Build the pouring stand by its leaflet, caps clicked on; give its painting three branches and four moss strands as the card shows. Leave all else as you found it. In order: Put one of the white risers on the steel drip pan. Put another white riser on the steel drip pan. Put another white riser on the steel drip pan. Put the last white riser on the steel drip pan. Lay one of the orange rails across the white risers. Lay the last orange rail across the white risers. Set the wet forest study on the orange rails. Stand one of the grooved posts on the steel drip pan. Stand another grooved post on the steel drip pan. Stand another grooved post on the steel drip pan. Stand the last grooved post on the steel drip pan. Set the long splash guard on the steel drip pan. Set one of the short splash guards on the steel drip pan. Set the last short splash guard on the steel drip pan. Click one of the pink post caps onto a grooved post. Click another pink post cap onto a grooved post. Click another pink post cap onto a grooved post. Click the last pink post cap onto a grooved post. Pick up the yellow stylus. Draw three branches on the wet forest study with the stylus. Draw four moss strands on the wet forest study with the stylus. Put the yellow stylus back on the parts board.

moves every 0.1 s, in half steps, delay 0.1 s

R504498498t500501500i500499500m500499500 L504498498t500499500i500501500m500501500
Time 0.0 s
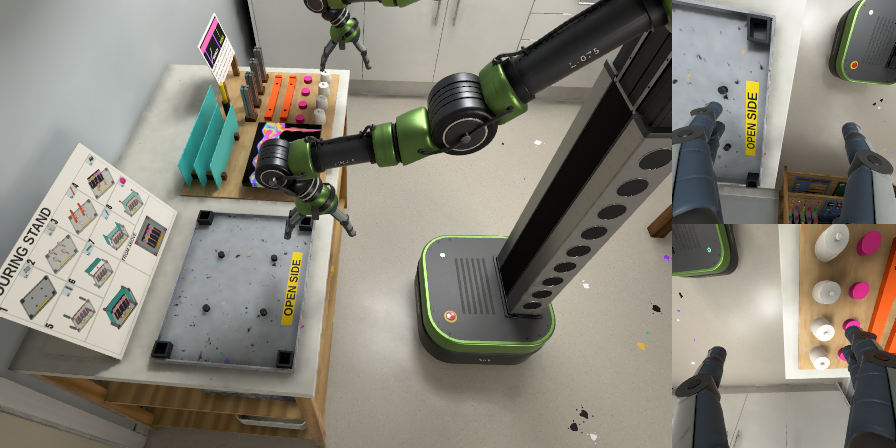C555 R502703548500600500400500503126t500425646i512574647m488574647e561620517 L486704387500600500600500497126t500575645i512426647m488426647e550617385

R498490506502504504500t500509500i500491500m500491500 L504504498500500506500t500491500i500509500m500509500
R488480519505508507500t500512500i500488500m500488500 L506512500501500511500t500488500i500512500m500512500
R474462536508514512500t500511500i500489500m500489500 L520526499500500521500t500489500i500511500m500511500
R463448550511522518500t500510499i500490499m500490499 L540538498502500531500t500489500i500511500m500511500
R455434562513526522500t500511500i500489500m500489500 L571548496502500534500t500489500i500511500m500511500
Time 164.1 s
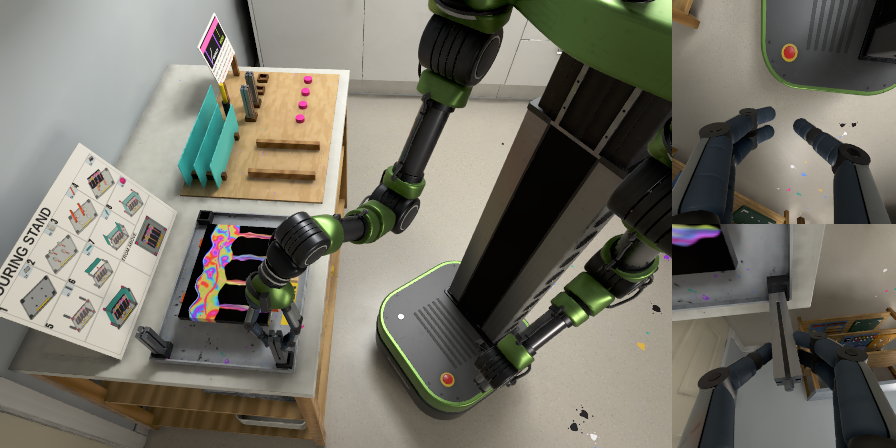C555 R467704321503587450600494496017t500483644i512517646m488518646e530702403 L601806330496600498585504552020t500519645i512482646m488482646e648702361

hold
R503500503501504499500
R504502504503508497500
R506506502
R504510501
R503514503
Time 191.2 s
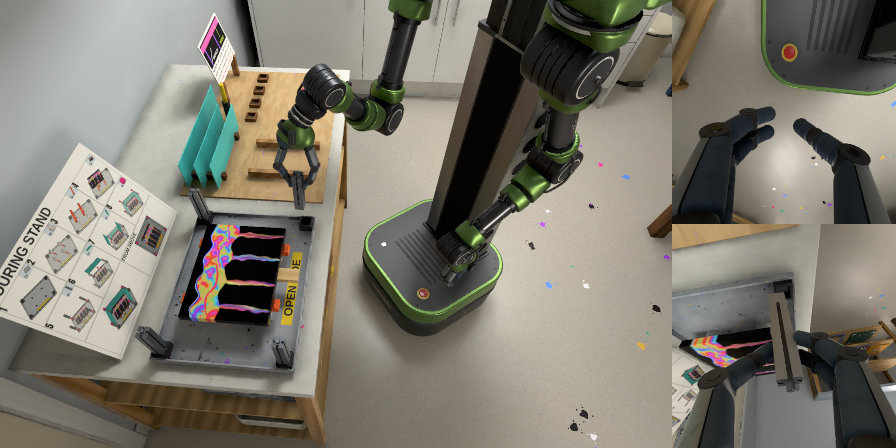C555 R474698416501587450600494493017t500484644i512518646m488518646e529707492 L589806410496600498585504552020t500519645i512482646m488482646e636702441

R505530494
R501524501
R500514503
R500508503
hold
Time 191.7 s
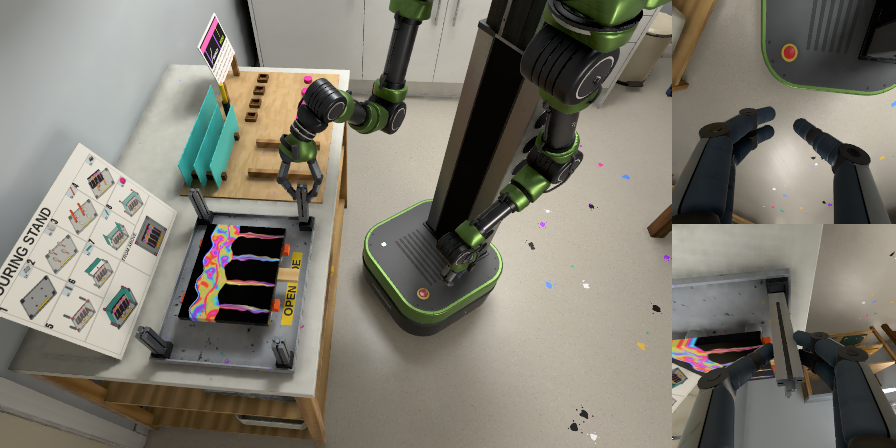C555 R475703414503586450600494496017t500484644i512518646m488518646e531708495 L589806410496600498585505552020t500519645i512482646m488482646e636702441

hold
Rt500527486i500471486m500473487
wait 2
R501500501501498496500
R502502504501494493500
R500506503
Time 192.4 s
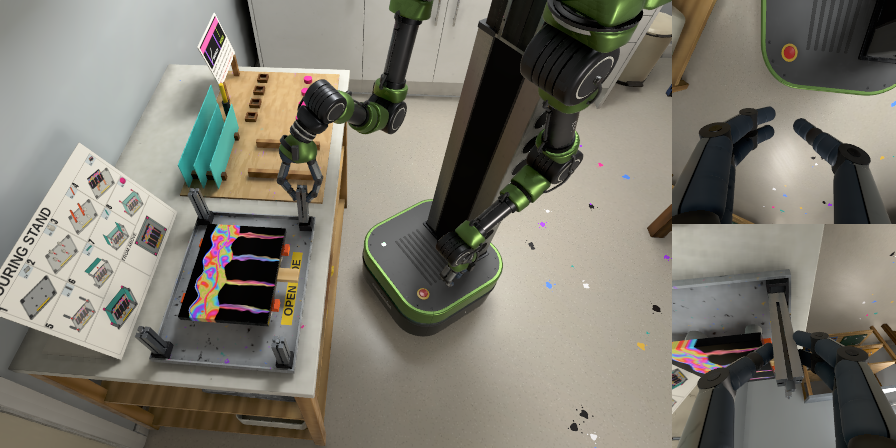C555 R475704414504586450600493496017t500484644i512518646m488518646e531708495 L589806410496600498585505552020t500519645i512482646m488482646e636702441

R500510503
R501512501
R503512503
R501512501
R501514501
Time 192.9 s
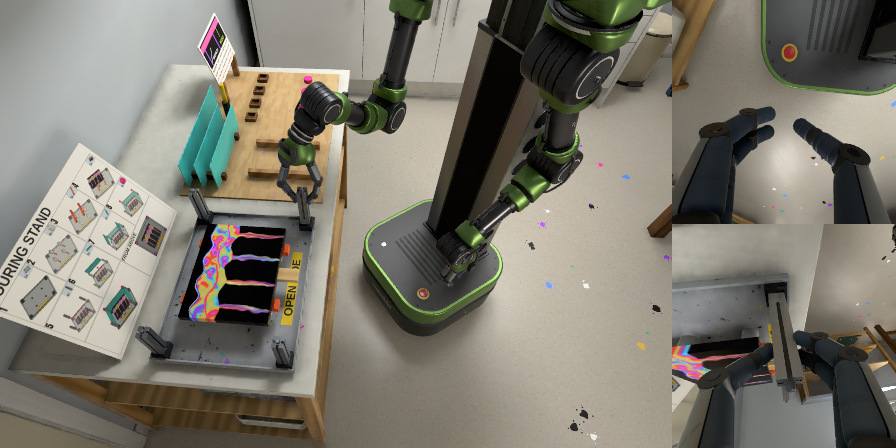C555 R475706414507586450600491498017t500484644i512518646m488518646e531708496 L589806410496600498585504552020t500519645i512482646m488482646e636702441

R501518501
R501524501
R501528501
R500528503
R500518503
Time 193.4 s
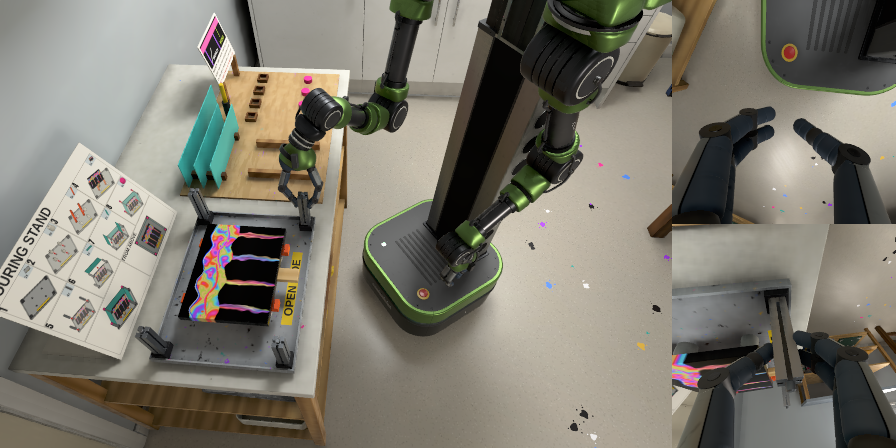C555 R475712414507586450600491498017t500484644i512518646m488518646e533709499 L589806410496600498585505552020t500519645i512482646m488482646e636702441

hold
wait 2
Rt500514494i500485494m500486494
Rt500499500i500499500m500499500
Rt500499500i500501500m500501500
Rt500498500i500503500m500503500
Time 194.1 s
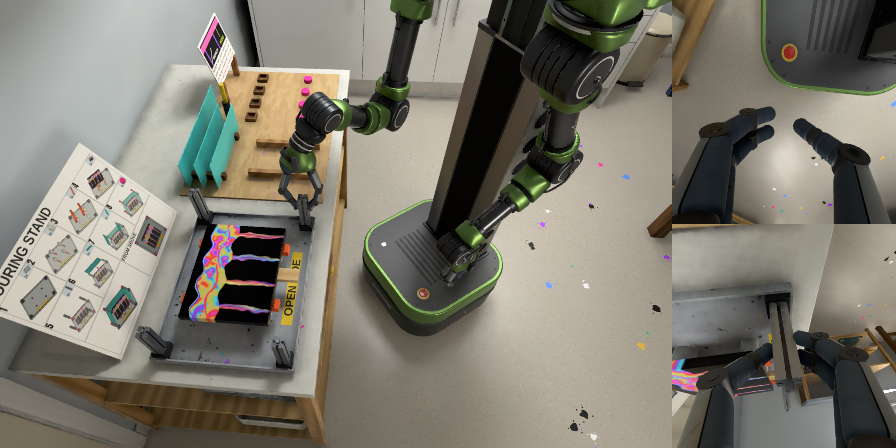C555 R475713414507586450600491498019t500482644i512518647m488518646e534709499 L589806410496600498585505552020t500519645i512482646m488482646e636702441

Rt500497500i500504500m500504500
Rt500495501i500506500m500505500
Rt500493501m500505500
Rt500495501
hold
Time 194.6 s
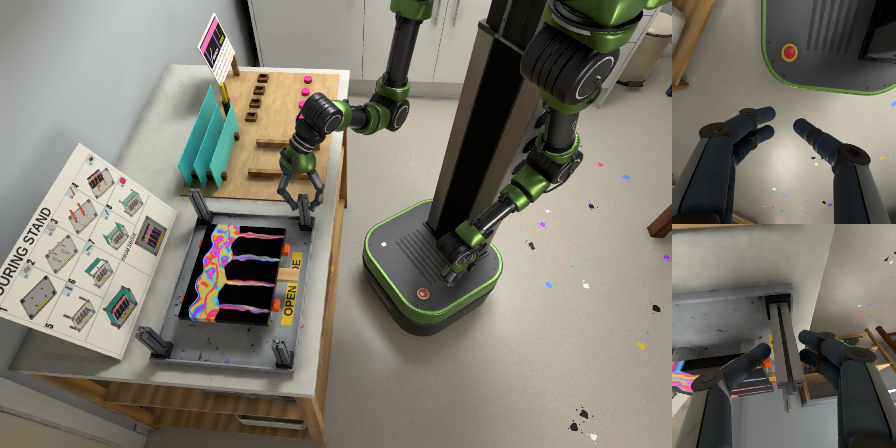C555 R474713414507586450600491498033t500475645i512525647m488525646e534709499 L589806410496600498585505552020t500519645i512482646m488482646e636702441

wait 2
R501498501
R501486501
R501468501
R501444501t500504501i500495500m500496501
R501424501
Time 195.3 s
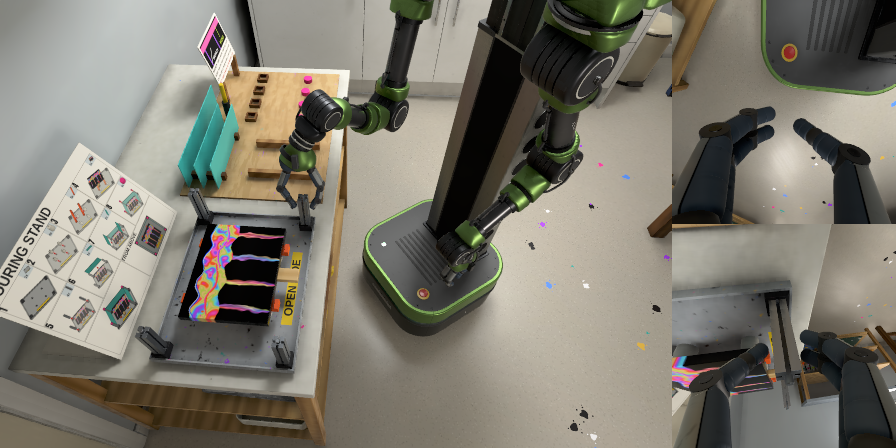C555 R475709414507586450600491498033t500474645i512525647m488525646e532709497 L589806410496600498585505552020t500519645i512482646m488482646e636702441

R491412510m500495500
R472410529t500507498i500494498m500494498
R448422550499500499500t500501500i500499500m500498500
R428440569
R416462583499500499500m500501501
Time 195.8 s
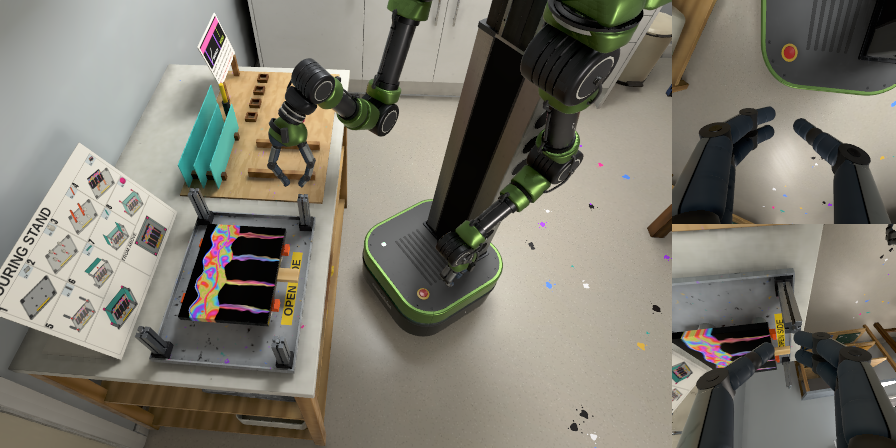C555 R469693419507586449600491498022t500480645i512519646m488520646e525706491 L589806410496600498585505552020t500519645i512482646m488482646e636702441

R409478588497500500500
R406488591497500500500
R406496591497500500500
R408500592497500500500
R409502590
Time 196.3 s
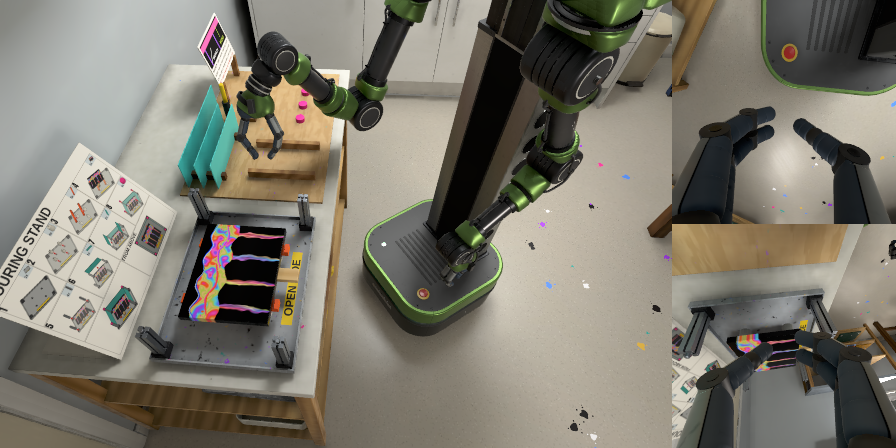C555 R448689438508585448600490499024t500479646i512520647m488520647e513703495 L589806410496600498585505552020t500519645i512482646m488482646e636702441

R408504592496500502500
R406504591
R406506591
R407504589497502500500
R407506589
